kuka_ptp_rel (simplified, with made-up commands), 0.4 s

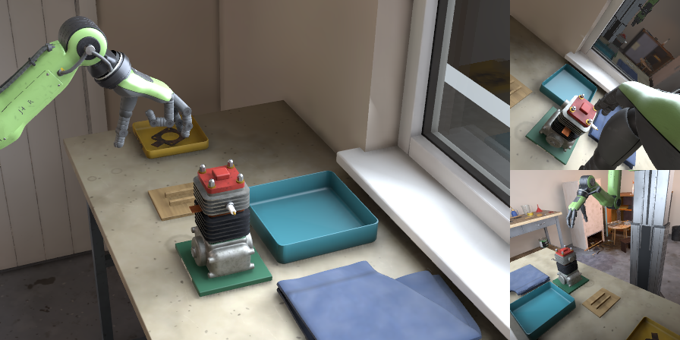R joints -2 3 128 -89 0, 440 -176 326, 0 -5 -100, 100 0 0, 96, tips 15 -12 123, 24 106 124, 6 106 126, -10 40 66. Torso joints 936. Base. Camera 69 -1436 1039, 35 78 -52, 91 -41 1

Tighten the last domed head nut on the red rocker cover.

END
